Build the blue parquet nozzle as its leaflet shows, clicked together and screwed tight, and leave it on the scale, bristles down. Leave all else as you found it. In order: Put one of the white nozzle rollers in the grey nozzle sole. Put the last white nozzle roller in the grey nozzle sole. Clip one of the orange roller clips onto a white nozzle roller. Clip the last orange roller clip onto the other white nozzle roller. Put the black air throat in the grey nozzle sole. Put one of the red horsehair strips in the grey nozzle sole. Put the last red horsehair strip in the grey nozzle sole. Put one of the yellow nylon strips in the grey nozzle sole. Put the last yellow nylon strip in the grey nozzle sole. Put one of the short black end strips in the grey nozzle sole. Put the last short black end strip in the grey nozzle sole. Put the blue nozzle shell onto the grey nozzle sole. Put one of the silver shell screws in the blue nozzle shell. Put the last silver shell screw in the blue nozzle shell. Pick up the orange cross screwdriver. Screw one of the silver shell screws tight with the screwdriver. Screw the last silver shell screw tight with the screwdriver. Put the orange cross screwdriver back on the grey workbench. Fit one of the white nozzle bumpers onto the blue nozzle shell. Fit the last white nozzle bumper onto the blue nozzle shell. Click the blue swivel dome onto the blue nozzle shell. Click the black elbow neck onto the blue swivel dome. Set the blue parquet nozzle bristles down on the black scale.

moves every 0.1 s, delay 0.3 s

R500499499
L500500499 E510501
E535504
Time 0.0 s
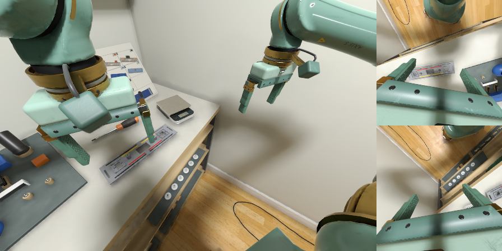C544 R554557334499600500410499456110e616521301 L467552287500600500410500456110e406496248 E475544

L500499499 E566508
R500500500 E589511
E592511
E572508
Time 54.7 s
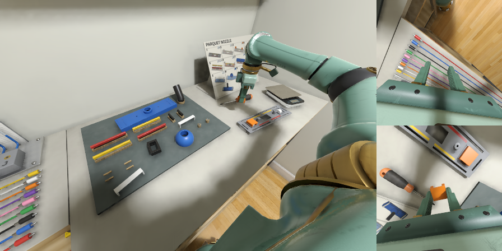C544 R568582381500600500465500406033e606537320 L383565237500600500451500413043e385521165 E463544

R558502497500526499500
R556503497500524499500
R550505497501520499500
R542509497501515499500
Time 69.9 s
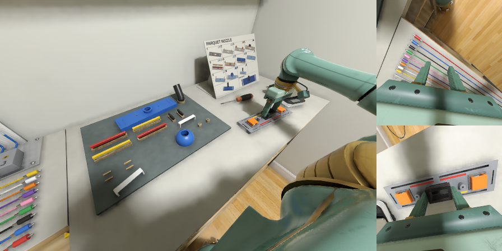C544 R592591367499600500413499452055e621540301 L383564237500600500451500413043e385520165 E463544

hold
R500501500
hold
hold
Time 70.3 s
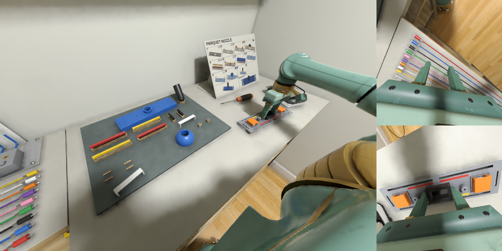C544 R592594367499600500412499452055e621540300 L383564237500600500451500413043e385520165 E463544

hold
hold
R501500499500500500511
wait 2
R500499500
hold
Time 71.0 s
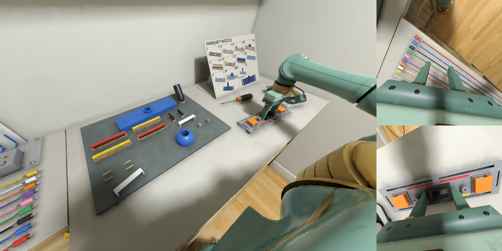C544 R592595367499600500412499452066e621540300 L383564237500600500451500413043e385520165 E463544

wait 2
R500488500
R497476499500499500500
R484467496500496500500
R468466493500491500500e494500512
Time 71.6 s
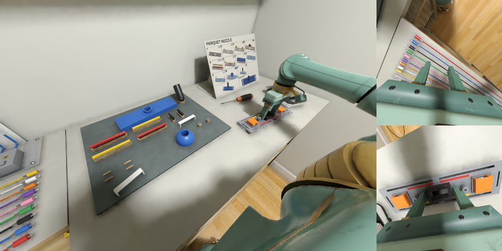C544 R592593367499600500413499452066e621540300 L383564237500600500451500413043e385520165 E463544

R454473491500488500500
R445483489500487500500
R441491487499486500500
R440494487499484500500
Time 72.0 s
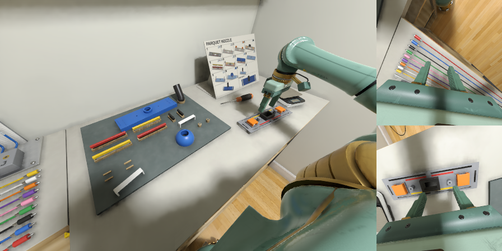C544 R580580364499600501418500442066e619539304 L383564237500600500451500413043e385520165 E463544

R440497487500483500500
R439499487500483501500
R440499487500482501500
R440499487499481501500
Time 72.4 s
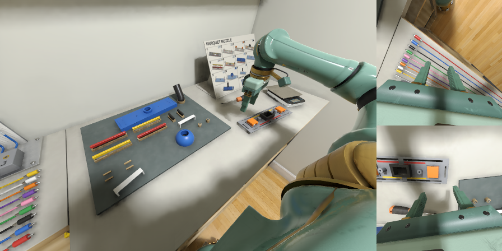C544 R558577359500600500431500427066e613538312 L383564237500600500451500413043e385520165 E463544

R440500487499481501500e461494530
R440500487500480501500
R441499487501480501500
R440500487500480500500
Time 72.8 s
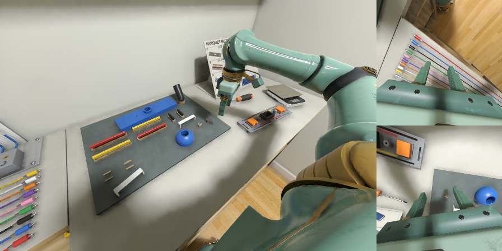C544 R530577353500600499456499410066e596536327 L383564237500600500451500413043e385520165 E463544

R440500487500480500500
R440500487500480501500
R440499487500480501500
R440499488500480501500
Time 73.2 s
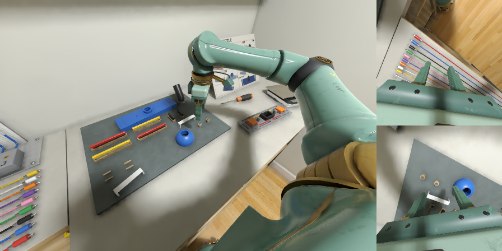C544 R504577347501600500484500401066e575534337 L383564237500600500451500413043e385520165 E463544

R440499488501481501500
R440500488501481501500
R440500487500481501500
R440500487500482501500
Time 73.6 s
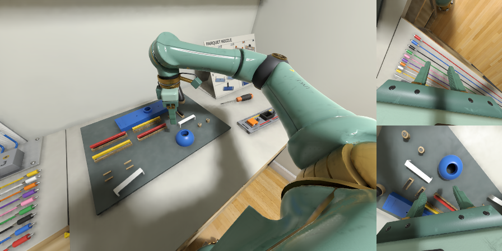C544 R479577341501600500513499401066e550534340 L383564237500600500451500413043e385520165 E463544

R440499488501483501500
R441500488501484501500
R442502488501485501500
R443504489501487501500
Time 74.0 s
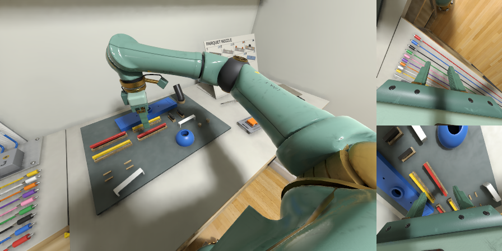C544 R454577335501600499539499408066e525535335 L383564237500600500451500413043e385520165 E463544

R449507490501489501500
R458511492501491501500
R473515495501494501500
R486517498501496501500
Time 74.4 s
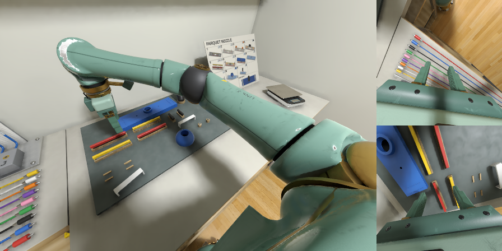C544 R430579329501600499556498417066e501537321 L383564237500600500451500413043e385520165 E463544

R495514501
R499509502
R500504501501500501500
hold
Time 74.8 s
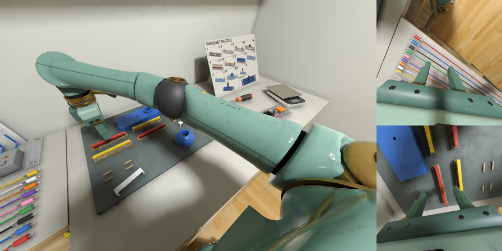C544 R423586327501600499561499421066e492539312 L383564237500600500451500413043e385520165 E463544

hold
hold
hold
R503505496500500500460
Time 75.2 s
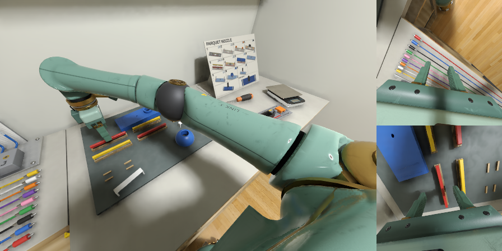C544 R422587328500600500562500421066e493540313 L383564237500600500451500413043e385520165 E463544

R505511494
R505514496
R502513498
R501508499
hold
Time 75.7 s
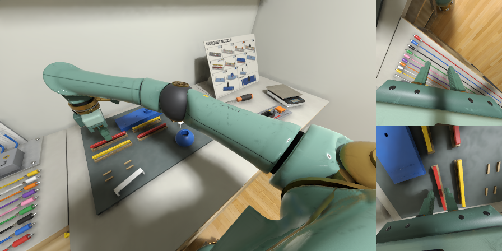C544 R424590326500600500562500421026e494542314 L383564237500600500451500413043e385520165 E463544

hold
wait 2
R500500500501500500474
hold
hold
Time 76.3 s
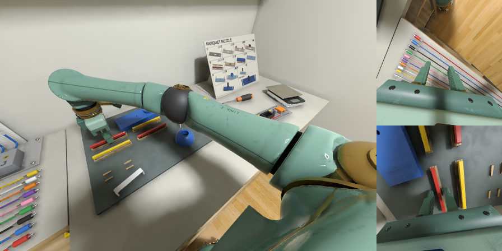C544 R424593326500600500562500421026e495545315 L383564237500600500451500413043e385520165 E463544

hold
hold
hold
R501490499
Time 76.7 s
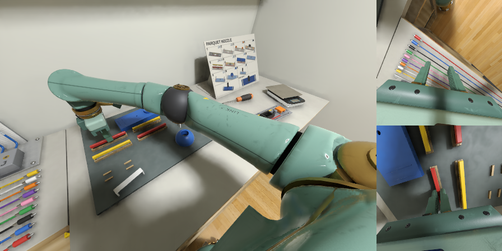C544 R424593326500600501562500421007e495545315 L383564237500600500451500413043e385520165 E463544

R503480500
R513471502
R526468503499501500500
R542472506
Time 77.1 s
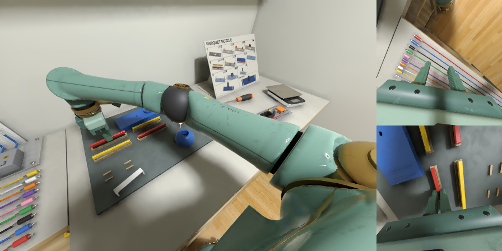C544 R424591326500600501561501421007e495544315 L383564237500600500451500413043e385520165 E463544

R554480507499501500500
R560488508499502499500
R562492508
R562495508499502498500
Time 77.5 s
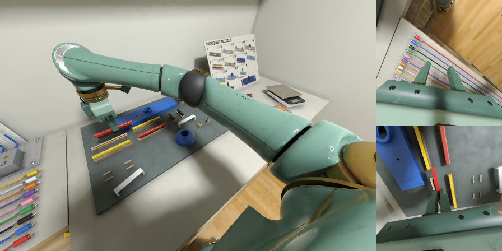C544 R437579328499600501561501421007e505539325 L383564237500600500451500413043e385520165 E463544

R563497508
R563499508499502499500e560502511
R563499508e560504506
R562500508499502499500
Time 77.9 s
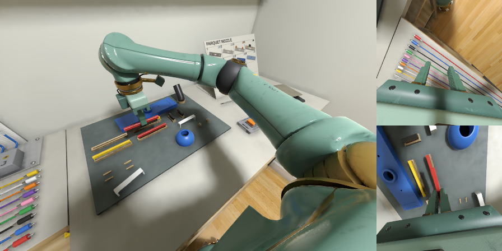C544 R462576333499600501558502419007e530537337 L383564237500600500451500413043e385520165 E463544

R562500508
R562500508499502499500
R562500508499502499500
R562500508499502499500
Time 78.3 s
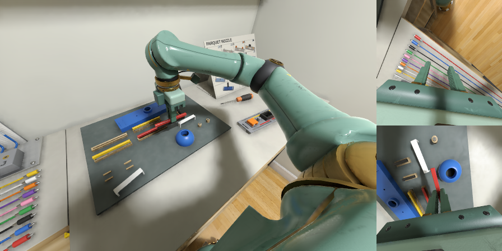C544 R491576337499600501556502417007e562538340 L383564237500600500451500413043e385520165 E463544

R563500508
R563500509500502499500
R562500508
R562500508499502499500
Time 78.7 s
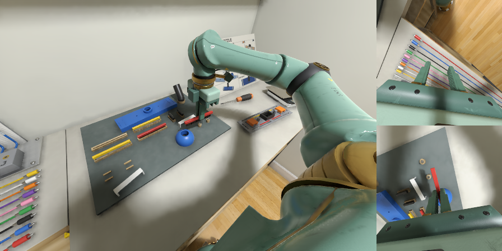C544 R517576341499600501554501416007e588538332 L383564237500600500451500413043e385520165 E463544

R562500508499502499500
R562501509500502499500
R562502509500502499500
R562505508
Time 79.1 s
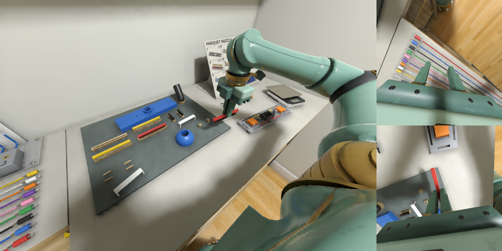C544 R543576346499600500552501414007e608537318 L383564237500600500451500413043e385520165 E463544

R560508508500501499500
R552512507e518502468
R543515506500501500500e511505478
R530518504
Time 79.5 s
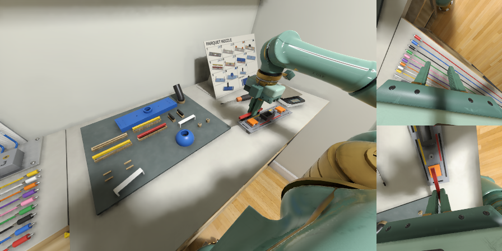C544 R568578350499600500550500413007e621535301 L383564237500600500451500413043e385520165 E463544

R518520502
R508516500
R502509500
R500503500
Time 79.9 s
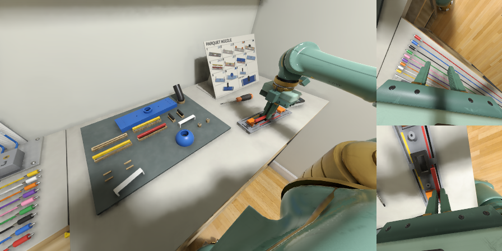C544 R581586352499600500549500413007e624537294 L383564237500600500451500413043e385520165 E463544

hold
hold
hold
hold
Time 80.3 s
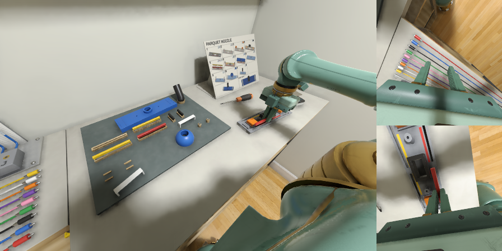C544 R582588352499600500549500413007e625537293 L383564237500600500451500413043e385520165 E463544

R500501499500501500500
R499503499
R499505500
R500505500
R501507500
R500509499
R500510499
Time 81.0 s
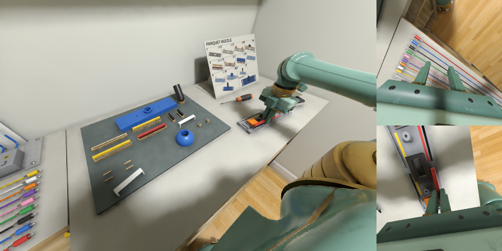C544 R582590352500600500548500412007e625538294 L383564237500600500451500413043e385520165 E463544

R500510499
R501509500
R501507500
R500507500
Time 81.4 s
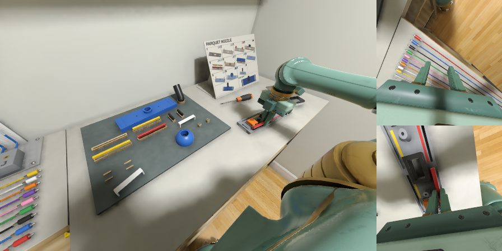C544 R582594352500600500548500412007e625538293 L383564237500600500451500413043e385520165 E463544

R500508500
R500509500
R500508500
R500503500e500504500
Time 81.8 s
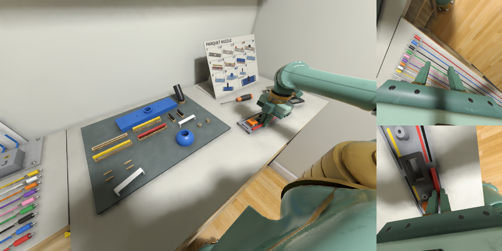C544 R582596353500600501548501413007e625538294 L383564237500600500451500413043e385521166 E463544

R500498500
R500496500
hold
R500497499
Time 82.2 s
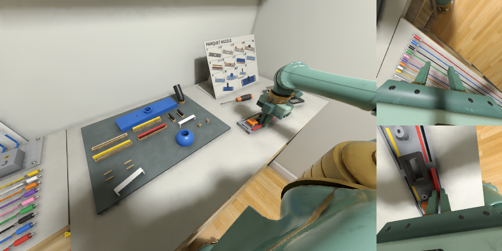C544 R582596352500600501548500412007e625539293 L383564237500600500451500413043e385521165 E463544

hold
hold
hold
hold
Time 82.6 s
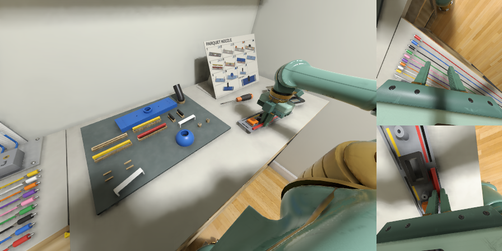C544 R582595352499600500548500412007e625538293 L383564237500600500451500413043e385520165 E463544

R500501500
R500503500
R501503500
hold
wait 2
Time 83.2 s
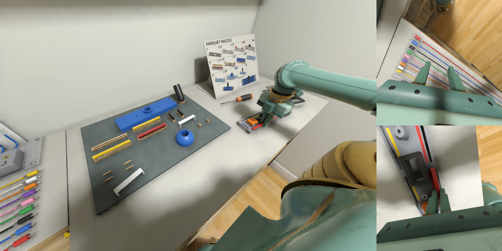C544 R582595352500600500548500412007e625538293 L383564237500600500451500413043e385520165 E463544

R500500499500500501513
hold
hold
hold
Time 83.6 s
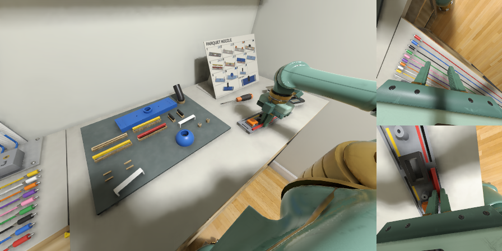C544 R582596352500600501548501413020e625539293 L383564237500600500451500413043e385520165 E463544

hold
hold
R500488500
R497476500
R485468498
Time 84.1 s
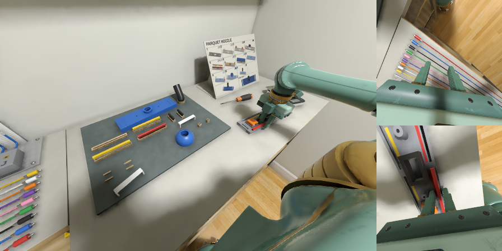C544 R582596352499600501548501413020e625539293 L383564237500600500451500413043e385520165 E463544

R469466497500499500500
R454474496
R445484495499498499500
R441492494499498500500
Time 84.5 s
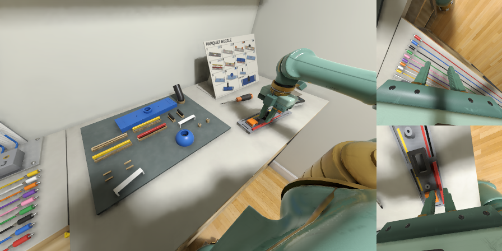C544 R575584352499600501549501413020e623536296 L383564237500600500451500413043e385520165 E463544

R440496494500498500500
R439498494500498500500
R439499494500497500500
R440500494500497501500e457504538
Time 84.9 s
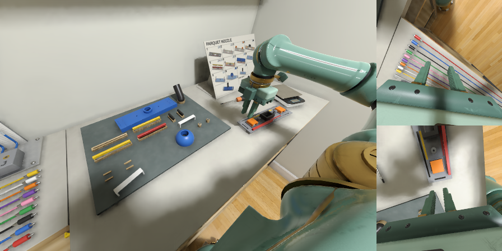C544 R551579349500600500551500414020e613537312 L383564237500600500451500413043e385520165 E463544

R440499494500498501500
R440499494500498501500
R440500494500497501500
R440500494
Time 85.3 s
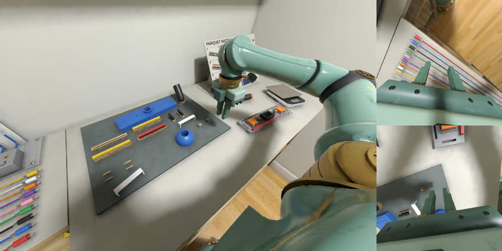C544 R526578346500600500554500416020e594539329 L383564237500600500451500413043e385520165 E463544

R440500495501498500500
R440500495501498500500
R440500494501498501500
R441501494500498501500
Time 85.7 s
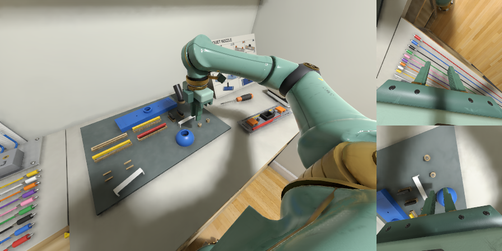C544 R500579343501600500557499418020e571539339 L383564237500600500451500413043e385520165 E463544

R443502495500498501500
R449505496501498501500
R458508497
R472513498
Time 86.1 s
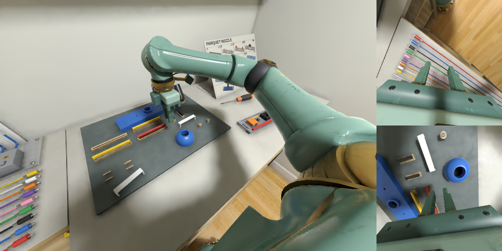C544 R475579340501600499559499420020e546538340 L383564237500600500451500413043e385520165 E463544

R484516499
R494513501500499501500
R499508501
hold
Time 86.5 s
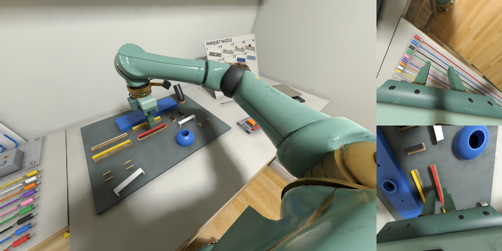C544 R462584338501600500560500420020e533541338 L383564237500600500451500413043e385520165 E463544

R501501500
hold
hold
hold
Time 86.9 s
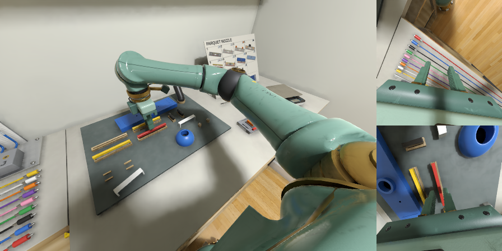C544 R461586338500600500561500421020e533543338 L383564237500600500451500413043e385520165 E463544

R500507499501500500506
R500514499
R501516499
R501514500
R501509500
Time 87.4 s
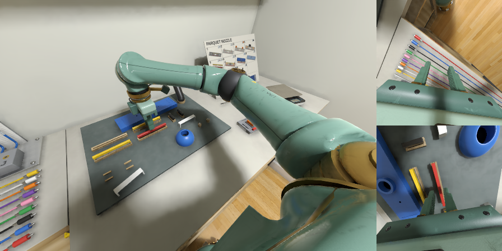C544 R461589338500600501561500421026e533545338 L383564237500600500451500413043e385520165 E463544

hold
hold
hold
R500499500500500500474
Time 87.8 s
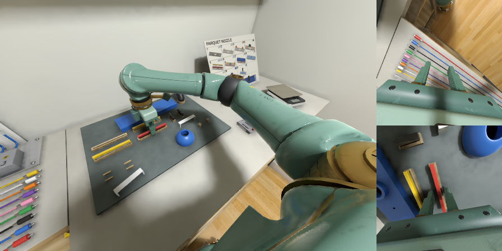C544 R461594338500600501561500421026e533547338 L383564237500600500451500413043e385520165 E463544

hold
hold
hold
hold
R500500500500500501500
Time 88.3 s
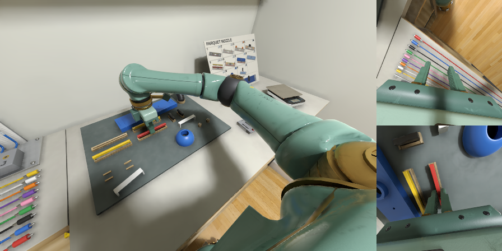C544 R461594338500600501561500421007e533547338 L383564237500600500451500413043e385520165 E463544

hold
hold
R500490500
R503480500
R513470502
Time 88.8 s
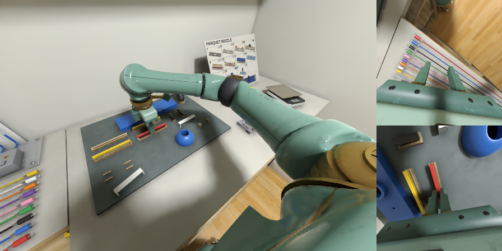C544 R461594338500600501561500421007e533548338 L383564237500600500451500413043e385520165 E463544

R527467504500501500500
R543472507
R555480509499501499500
R561487510499501499500e557496500
